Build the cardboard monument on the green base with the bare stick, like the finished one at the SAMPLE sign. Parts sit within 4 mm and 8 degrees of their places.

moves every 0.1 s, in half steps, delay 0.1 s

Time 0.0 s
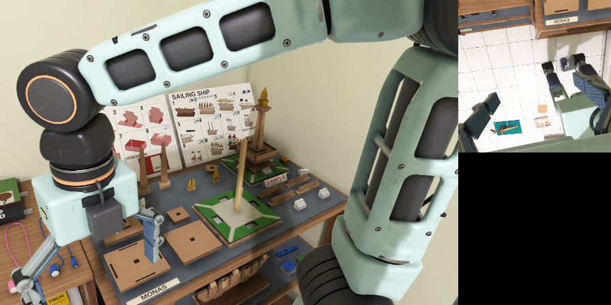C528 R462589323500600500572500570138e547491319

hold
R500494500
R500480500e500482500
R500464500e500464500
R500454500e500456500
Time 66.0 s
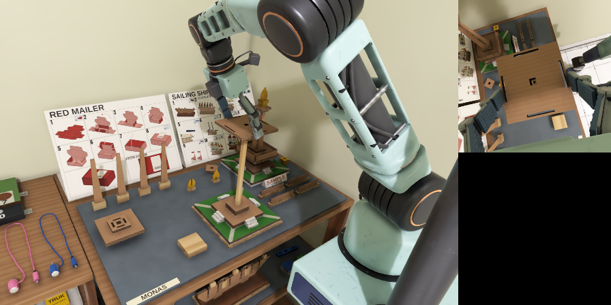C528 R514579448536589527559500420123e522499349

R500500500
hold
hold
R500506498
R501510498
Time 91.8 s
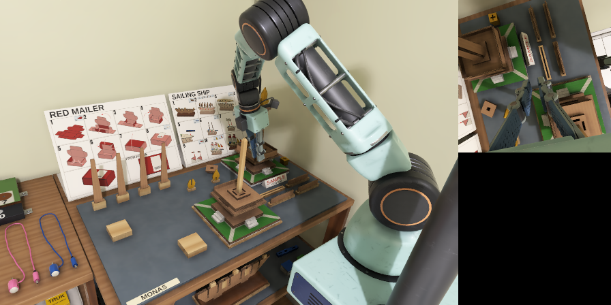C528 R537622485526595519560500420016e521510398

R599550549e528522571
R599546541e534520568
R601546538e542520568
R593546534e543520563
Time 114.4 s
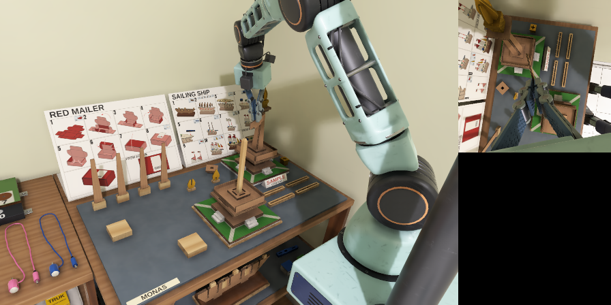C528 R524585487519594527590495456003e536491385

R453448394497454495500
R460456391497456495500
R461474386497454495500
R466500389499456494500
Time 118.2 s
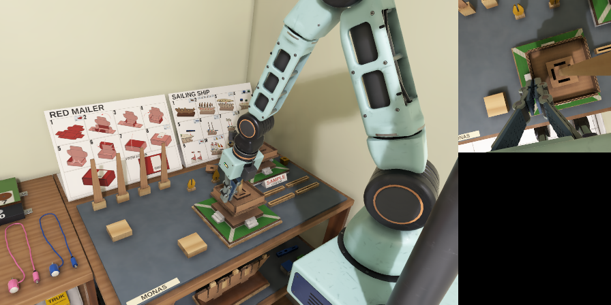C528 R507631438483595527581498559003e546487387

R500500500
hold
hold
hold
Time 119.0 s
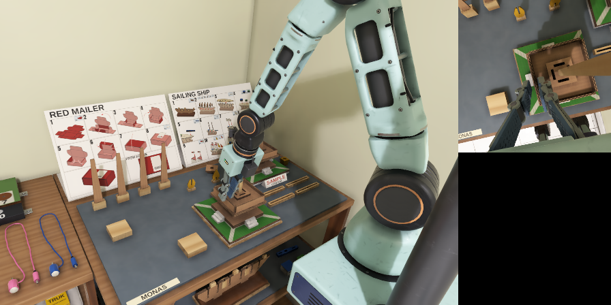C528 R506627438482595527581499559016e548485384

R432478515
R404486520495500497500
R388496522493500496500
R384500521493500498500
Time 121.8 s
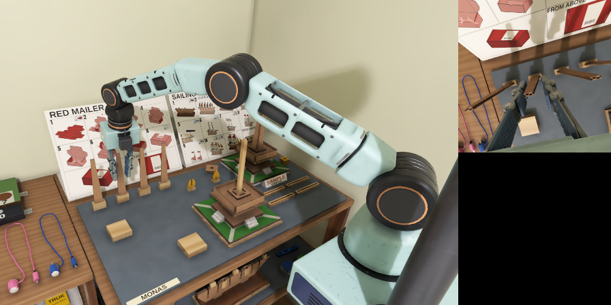C528 R424631457487598517581500559029e505536401

hold
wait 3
R500500500500500500486
hold
hold
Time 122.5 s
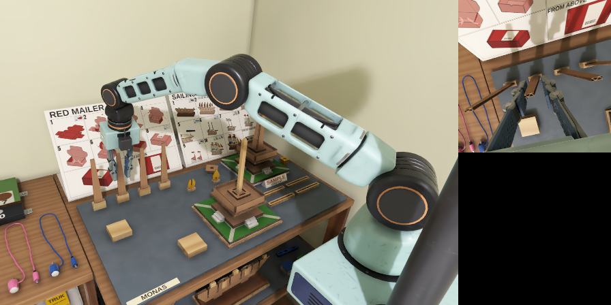C528 R424631457487598518581500559021e505536401

hold
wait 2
R500494500
R500484500
R500470500
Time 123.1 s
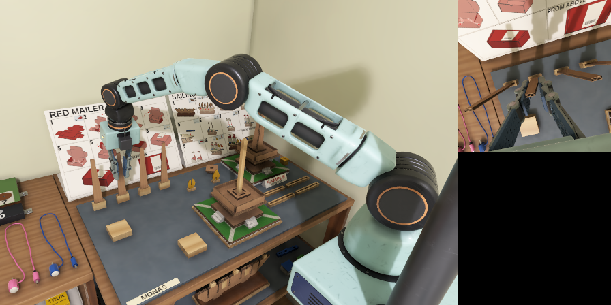C528 R424630458487598518581500559018e505535401

R500460500
R510456499
R529454501
R558452502
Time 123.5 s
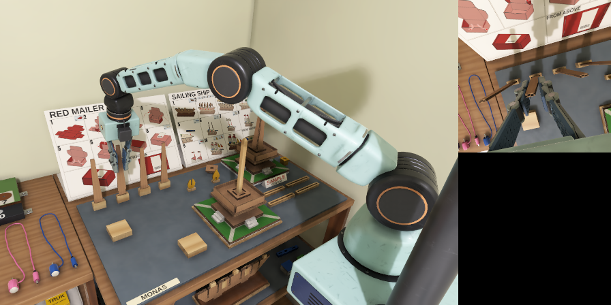C528 R425622457487598518581500559018e508528400

R587452503500500500500
R609456505
R615464508502500500500
R618470509
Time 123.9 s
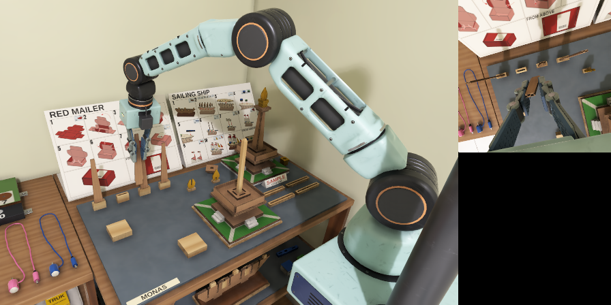C528 R445611459486597519581500559018e523506397

R620476509
R623478512500500500500
R621480513
R619480513
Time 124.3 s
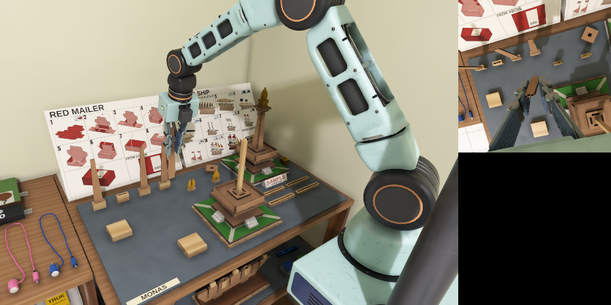C528 R471606461485597520581501559018e540492394

R616482516501500498500
R607486516
R595490517
R568496518
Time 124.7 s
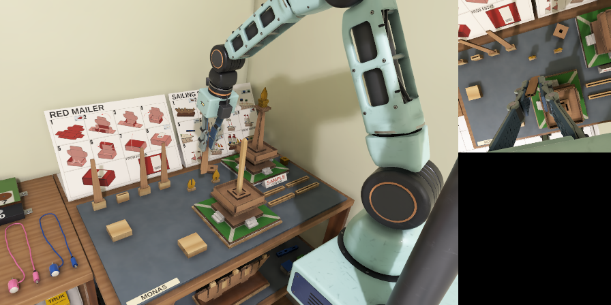C528 R496602464485597521580500559018e553486391

R539502517500500500500
R520502513
R508502506
hold
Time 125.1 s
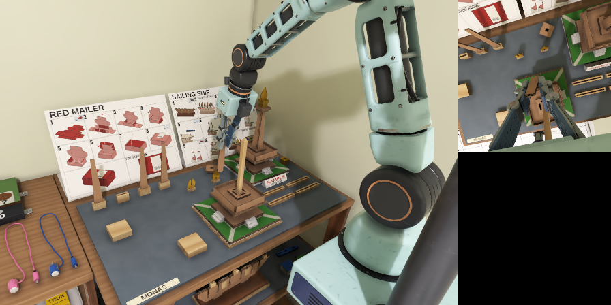C528 R504602467485597521580500560018e556485391

hold
R500500500
hold
hold
R509502487
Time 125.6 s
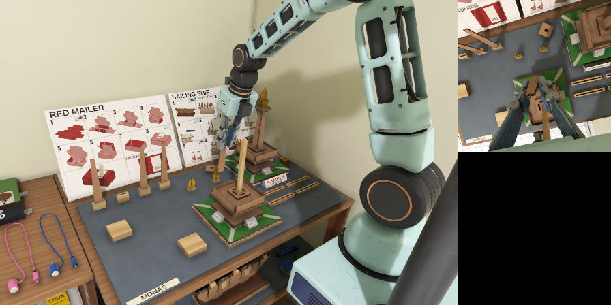C528 R504602467485597521580500559018e556485392

R520502474502500500500
R531502459
R537504449
R539508449
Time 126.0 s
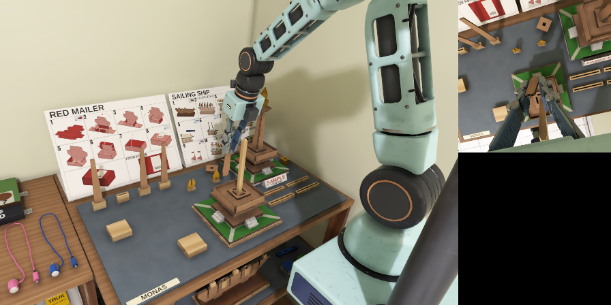C528 R510603459485596522580499559018e561482385

R537508451
R526508464
R516508475
R509506487
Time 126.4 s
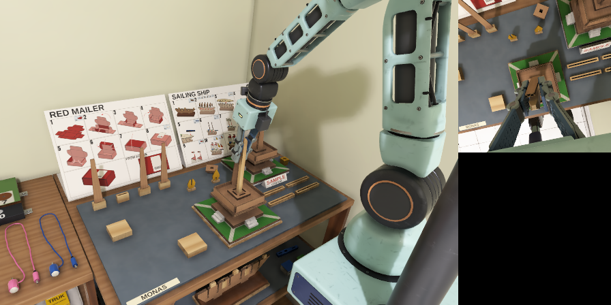C528 R516604451485596522580499559018e565480380

hold
hold
hold
hold
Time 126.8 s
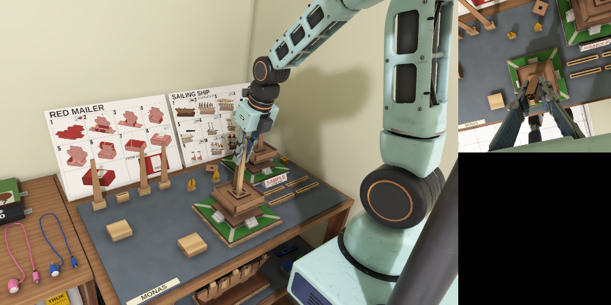C528 R516605450485597522580499559018e565480380

R500502500
R500504500
R500506498
R500506498
R500508500
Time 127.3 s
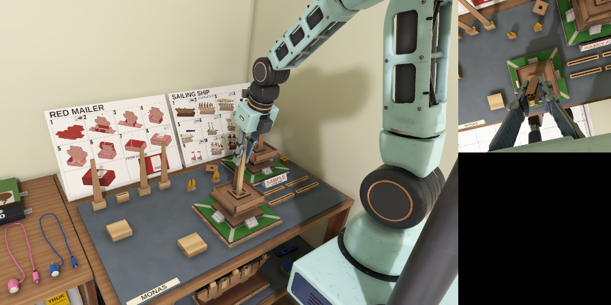C528 R516606450485597522580499559018e565480380

R500510502
R500510500
R500510500
R500510500
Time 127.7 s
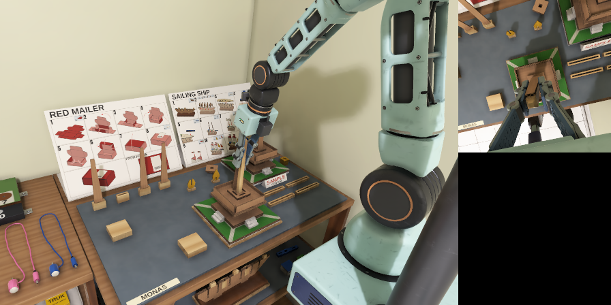C528 R516608450485597522580499559018e564480382

R500512500
R500512500
R500510500
R502506500
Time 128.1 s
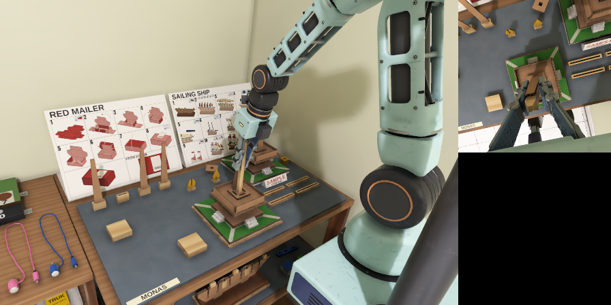C528 R516610450485596522580499559018e563481383

hold
R500502500
hold
hold
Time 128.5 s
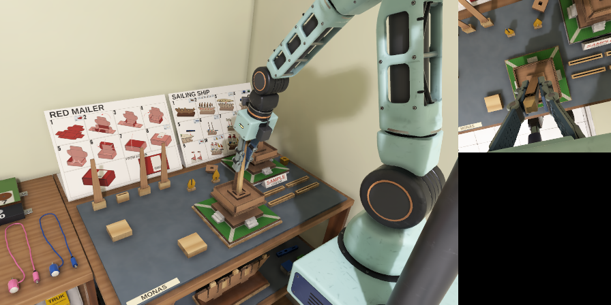C528 R516611450485596522580499559018e563481383

R500502500500500500511
hold
hold
hold
